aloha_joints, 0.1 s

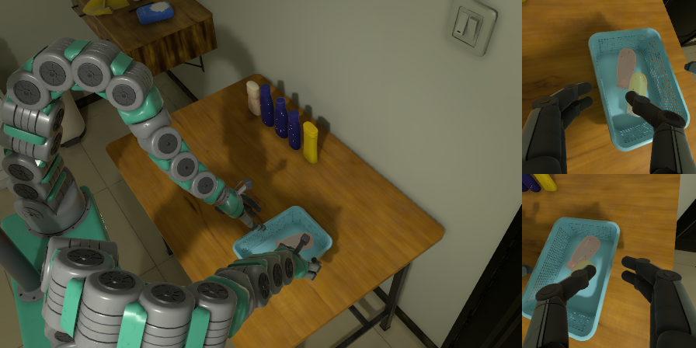R joints 19 9 30 35 64 -4 -51, 583 -254 117, 55 34 -77, 39 -91 -13, 36, tips 0 -27 145, 12 26 146, -12 26 146. L joints -36 8 8 35 40 -9 64, 541 -77 111, 54 -21 -82, -18 -98 13, 47, tips 0 32 146, 12 -32 147, -12 -31 146. Camera 255 -806 1194, 26 61 -75, 88 -47 -7
[-0.628, 0.146, 0.143, 0.603, 0.702, -0.152, 1.112, 0.37, 0.000, 0.032, 0.146, 0.012, -0.032, 0.147, -0.012, -0.031, 0.146, 0.331, 0.156, 0.516, 0.607, 1.110, -0.065, -0.882, 0.28, 0.000, -0.027, 0.145, 0.012, 0.026, 0.146, -0.012, 0.026, 0.146]

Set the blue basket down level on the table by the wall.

[-0.624, 0.149, 0.201, 0.617, 0.624, -0.200, 1.111, 0.37, 0.000, 0.033, 0.146, 0.012, -0.032, 0.147, -0.012, -0.031, 0.146, 0.299, 0.160, 0.501, 0.603, 1.110, -0.067, -0.830, 0.29, 0.000, -0.027, 0.145, 0.012, 0.026, 0.147, -0.012, 0.026, 0.147]
